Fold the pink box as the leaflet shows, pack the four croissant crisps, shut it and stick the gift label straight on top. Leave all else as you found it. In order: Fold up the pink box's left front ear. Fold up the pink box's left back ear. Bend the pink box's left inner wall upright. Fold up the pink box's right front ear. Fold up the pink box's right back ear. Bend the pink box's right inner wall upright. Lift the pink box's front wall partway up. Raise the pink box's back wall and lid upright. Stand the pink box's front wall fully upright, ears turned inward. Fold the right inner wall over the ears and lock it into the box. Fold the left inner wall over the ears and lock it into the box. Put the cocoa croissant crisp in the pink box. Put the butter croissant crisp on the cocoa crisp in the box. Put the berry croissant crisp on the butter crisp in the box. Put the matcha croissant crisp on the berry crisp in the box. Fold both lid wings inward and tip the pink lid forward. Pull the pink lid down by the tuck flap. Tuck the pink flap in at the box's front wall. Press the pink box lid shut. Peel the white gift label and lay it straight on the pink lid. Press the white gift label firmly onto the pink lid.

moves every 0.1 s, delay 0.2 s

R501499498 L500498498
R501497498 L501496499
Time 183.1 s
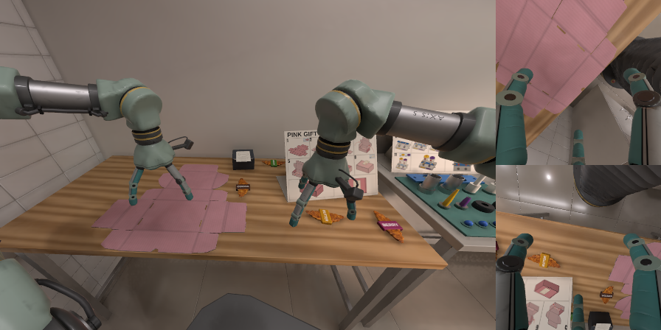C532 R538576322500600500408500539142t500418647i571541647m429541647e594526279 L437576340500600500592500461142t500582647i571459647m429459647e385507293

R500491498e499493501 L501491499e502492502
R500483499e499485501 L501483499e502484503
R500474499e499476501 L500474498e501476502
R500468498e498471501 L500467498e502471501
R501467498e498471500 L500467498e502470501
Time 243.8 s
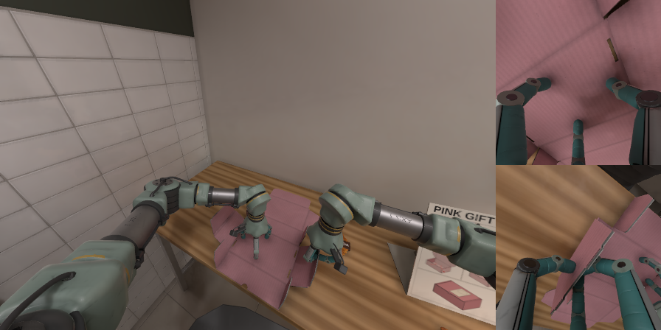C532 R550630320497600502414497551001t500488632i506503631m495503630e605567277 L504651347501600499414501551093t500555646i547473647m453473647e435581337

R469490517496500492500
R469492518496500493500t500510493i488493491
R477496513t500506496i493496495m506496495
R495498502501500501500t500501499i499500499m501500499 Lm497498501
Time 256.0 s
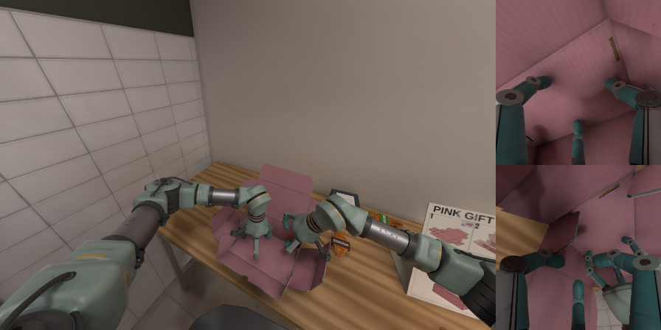C532 R534634341470589534405469499045t500470632i527516633m473515632e604583274 L504652347501600500414501552093t500554647i549475646m453472647e435581337

hold
R499503498t500498501 Lt500500501i494497500m499503500
R496504495t500498502 Lt500495500i491502500m507505500
R492505492 Lt500490499i485506499m513508499
R489506489t500498502 Lt500488499i484507499m515509499
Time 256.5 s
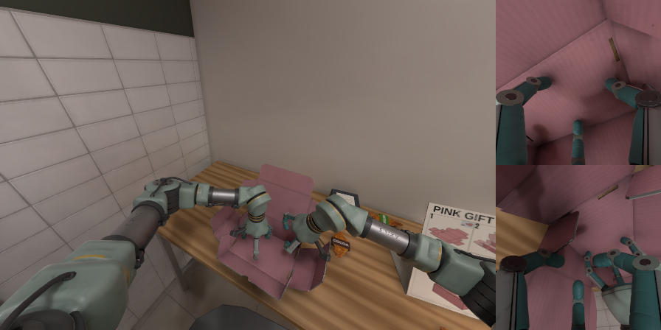C532 R534634340470589534405469498046t500469632i527516633m473515632e604583274 L504652347501600500415501552093t500554647i548474646m453472647e435581337

R488507488 Lt500492500i487505500m512507500
R489507488 Lt500498500i493502500m505504500
R490508488 Lt500501500i498500501m500501501
R493510491 Lt500502500i500499501m498499501
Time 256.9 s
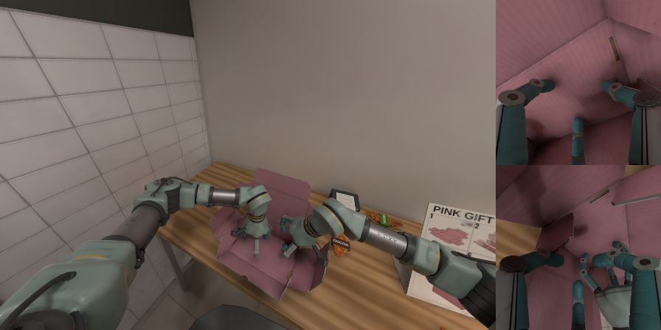C532 R531635337470589534405469498046t500469633i527516633m473515632e604584274 L504652347501600500414500551078t500548646i542477645m460476646e435581337

R495512494 L497509498t500503500i502498501m497499501
R497513496 L497499498t500503501m496498501
Rt500499501 L496486497t500504501i503497502m495498501
Rt500499502 L496466496t500504500i505497501m495497501
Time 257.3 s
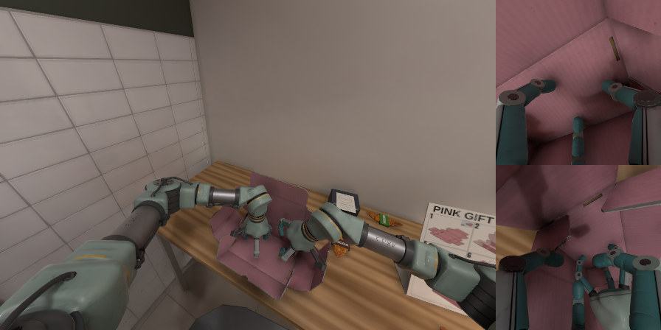C532 R530635336471589535405470498046t500468633i527516633m473515632e603585274 L504652347501600500414500551078t500548646i541477645m461477646e435581337

L497446496500499500500t500505500i506497501m494497501e496464507
R497511496 L496436494499499498500t500506500i506496500m494496500e488462505
Rt500499502 L493434493496498495500i505497500m495497500e481466502
L489436492493497490500e470475497
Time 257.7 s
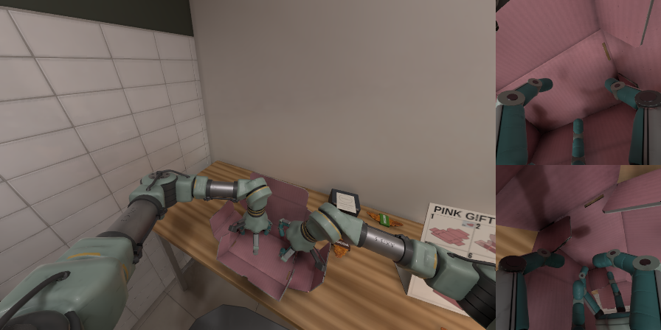C532 R530636335473590535404471498045t500470632i527516633m473515632e603584274 L503641345500600500414500550091t500554647i546474647m454473647e434576337

Rt500499502 L485440492490495486500m498499500
L483456492488494483500
Rt500500502 L482473492488493482500
L482489491488494481500
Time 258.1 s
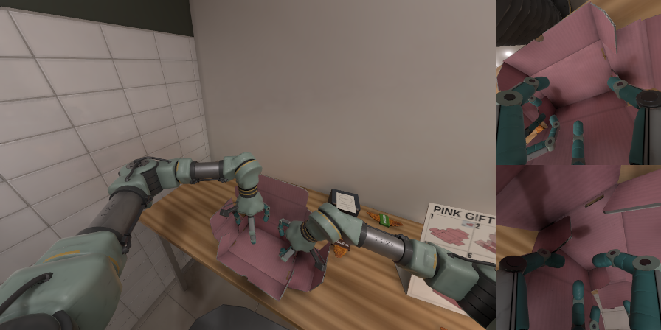C532 R530636335473590535404471498045t500470632i527516633m473515632e603584274 L500622343509599495413511547099t500558647i550471647m450471647e425565337

L483496491488493481500
L483500491488494481500
L483501491488493481500
L482501491488494481500
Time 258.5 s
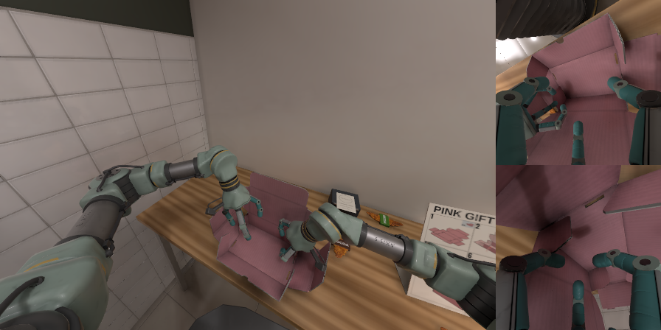C532 R530636335473590535404471498045t500470632i527516633m473515632e603584274 L495615340531593482414535537099t500558647i550471647m450471647e410569331

L483500491488493481500
L483500491488494481500
Rt500500502 L483501491488493482500
L483501491488494482500
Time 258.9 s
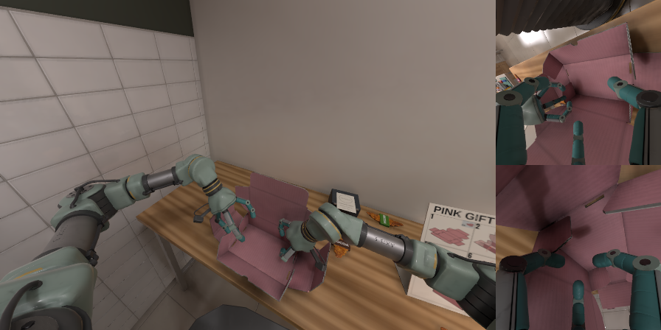C532 R530636335473590535404472498045t500470632i527516633m473515632e603584274 L489615337554579472424560523099t500558647i550471647m450471647e396576323

L483501491488493482500
L484501491488494481500
L484501491488493481500
L484501490488494481500
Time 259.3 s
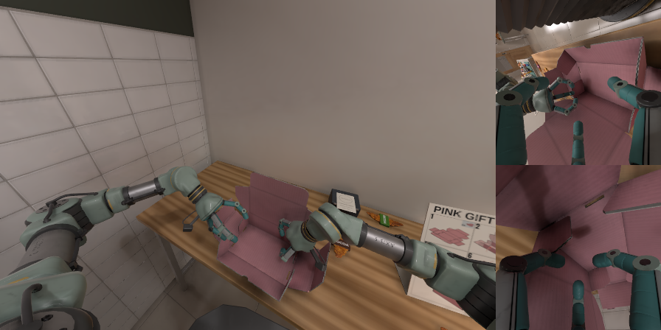C532 R530636335473590535404472498045t500470632i527516633m473515632e603584274 L484615334572562467437577507099t500558647i550471647m450471647e386579313

Rt500501502 L484501490488493481500
L484501490488494481500
L484503492488493482500
Rt500499502 L486514498491495487500
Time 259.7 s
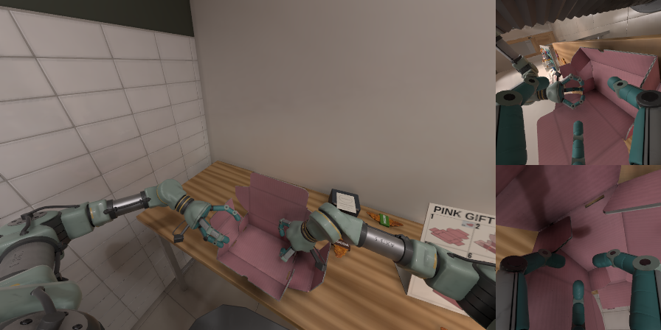C532 R530636335473590535404471498044t500472632i527516633m473515632e603584274 L479615331585539466456589492099t500558647i550471647m450471647e378581305

Rt500498502 L488525504
L492525506
hold
hold
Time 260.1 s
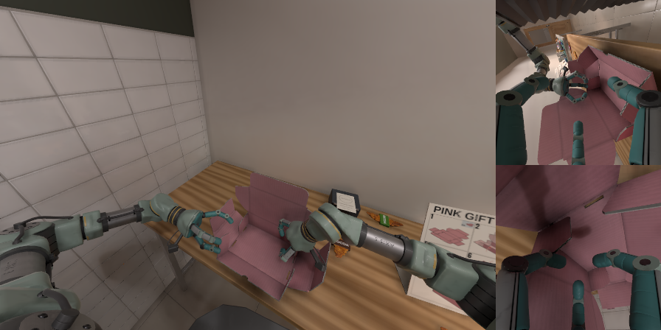C532 R530636335473590535404471498044t500472632i527516633m473515632e603585274 L475619330592524468469593481099t500558647i550471647m450471647e375584300

Rt500497502
hold
Rt500497503
hold
L501499500
hold
Rt500497502 L502499501
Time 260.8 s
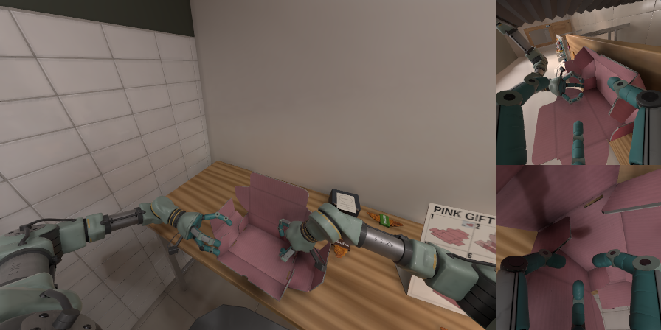C532 R530636335473590535404471498044t500471632i527516633m473515632e603585274 L474623331592524467469593481099t500558647i550471647m450471647e376586300

hold
Rt500496502 L501499500
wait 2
L503499503499500501500
Rt500497503 L505499506497500502500
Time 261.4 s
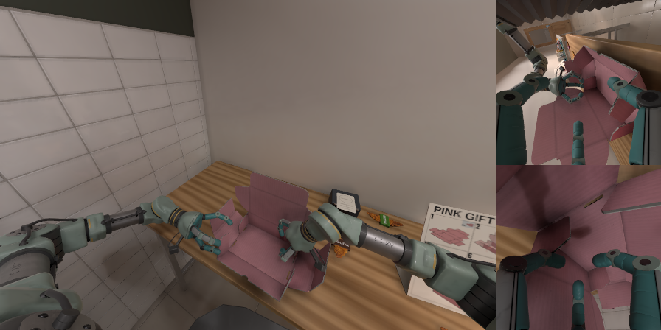C532 R530636335473590535404471498045t500471632i527516633m473515632e603585274 L474623332592524467469593481099t500558647i550471647m450471647e377586300

L507499509496500502500
L507499511495500503500
L511497515492500505500
L515496519489500507500
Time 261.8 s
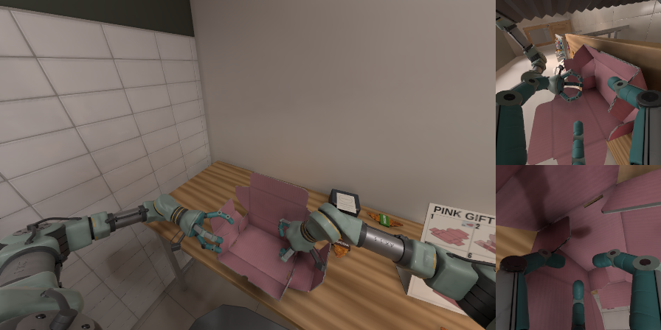C532 R530636335473590535404471498045t500471632i527516633m473515632e603585274 L475623334591524467468592478099t500558647i550471647m450471647e378587301

L518496522486500509500
L519498524485500510500
L519501525484500510500
L519504525485499510500
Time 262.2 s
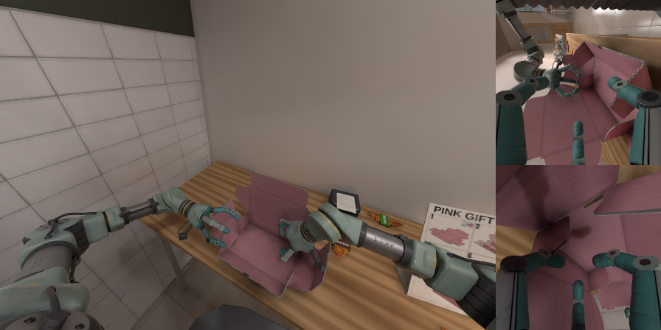C532 R530636335473590535404471498045t500471632i527516633m473515632e603585274 L480622340589527463460585466099t500558647i550471647m450471647e384589307

L519506525485499509500t500501500
L518509525485499509500
L517511525485500509500t500502500
L515512523486500508500t500503500
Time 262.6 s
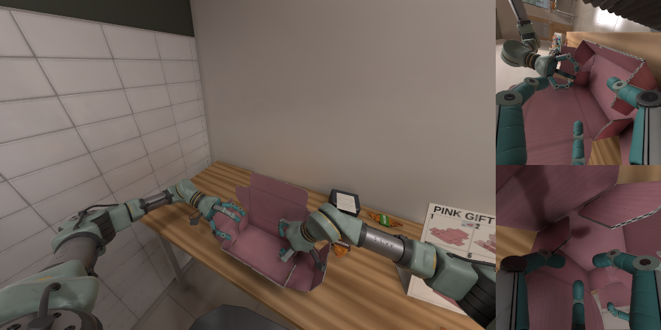C532 R530636335473590535404471498045t500471632i527516633m473515632e603585274 L485623347586530459452574453099t500557647i550471647m450471647e394591315

L511510516491500506500
hold
hold
Lt500503500
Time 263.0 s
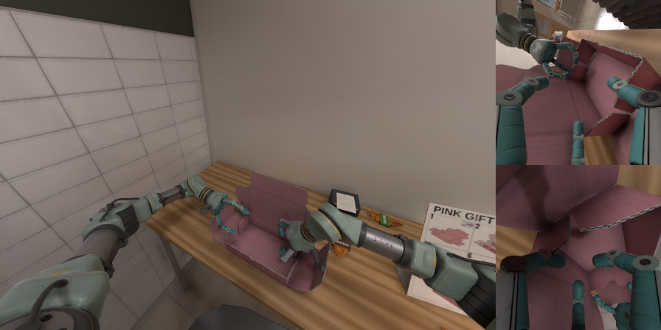C532 R530636335473590535404471498044t500471632i527516633m473515632e603585274 L490626355583531454445559441099t500557647i550471647m450471647e406592323

L501502499
Rt500496503
L501503500499501500500t500503499
L502505501495501503500
L503506502492501505500
L503507502490500506500
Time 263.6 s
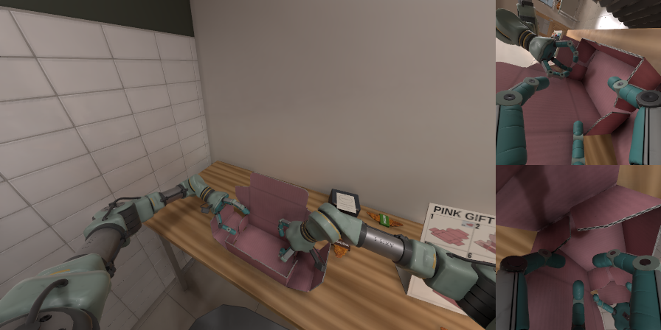C532 R530636335473590535404471498045t500471632i527516633m473515632e603585274 L490626356583531454445558440099t500558647i550471647m450471647e407592324

L503508501491500505500
L502509500t500502500
L501508499
Lt500499501i499501500m500501500
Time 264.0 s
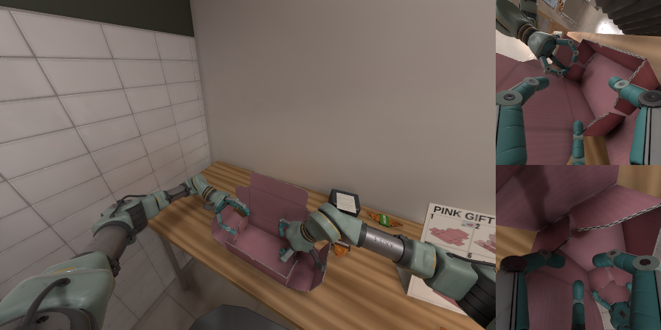C532 R530636335473590535404471498045t500471632i527516633m473515632e603585274 L491628357581532450441547434100t500559646i550471647m450471647e411591326

L501507498t500493501i490505500m507506500
Lt500487500i482510499m515511499
L501506497t500486499i481511498m516513498
Lt500494499i492505499m506507499
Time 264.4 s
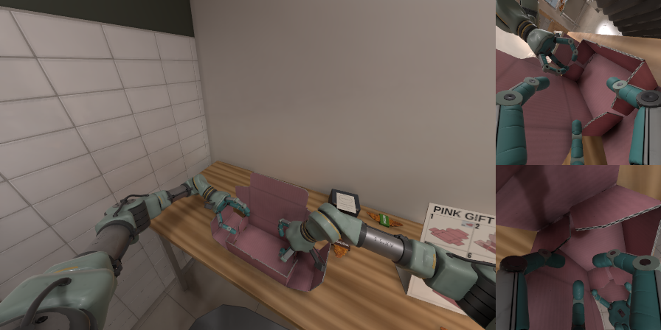C532 R530636335472590535404471498045t500471632i527516633m473515632e603585274 L491629357580532450440545433094t500555647i548472647m455470647e412592327

R500507498 Lt500502500i503499500m497500500
R500503498 Lt500508501i509495501m491495501
R501501499 Lt500509501i509495501m490495501
R503500499 Li507495501m491495501
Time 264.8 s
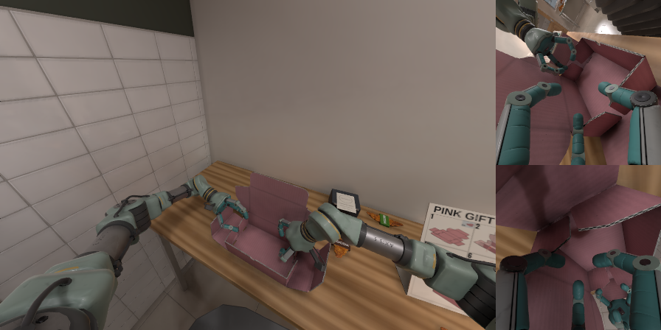C532 R530636335473590535404471498045t500470632i527516633m473515632e603584274 L491630357580532449440545434064t500543646i534481645m467481646e413592326

R504498500 Lt500508500i506497500m492496500
R505495500 Li504497500m492497500
R503483500 Lt500507500i503498500
R503469499 Lt500507500i502499500m493498500
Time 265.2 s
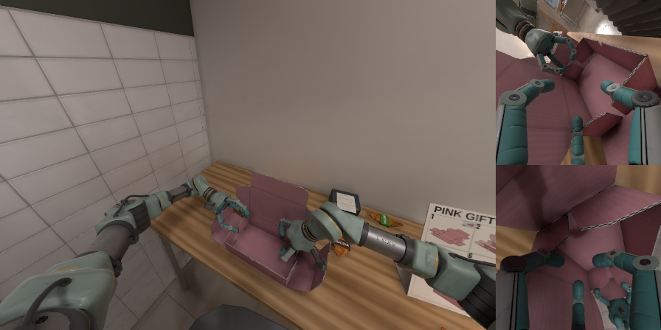C532 R530635335471590534405470499046t500469634i527516633m473515632e604584273 L491629357580532449440545433078t500547647i542476647m461476647e412592326

R507451495499502503500t500500499 Li502499500
R514441489498505504500t500501498
R523443482496508506500t500502498
R531453475494510508500e530479476
